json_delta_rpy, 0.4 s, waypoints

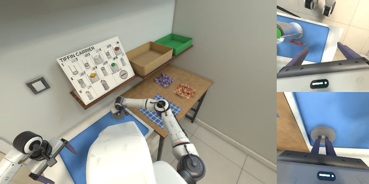R 696 -251 28, 41 -2 -91, 4 100 0, 21. L 440 181 238, 0 -1 -100, -47 88 0, 128. Base. Camera 38 -4 900, 59 -43 -69, -62 -78 -5

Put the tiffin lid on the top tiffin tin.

{"right": {"position": {"x": -2.0, "y": 0.3, "z": 10.0}, "rotation": {"roll": -0.1, "pitch": 0.1, "yaw": 0.0}, "grip": 0.12}, "left": {"position": {"x": 0.4, "y": 0.0, "z": -0.2}}}
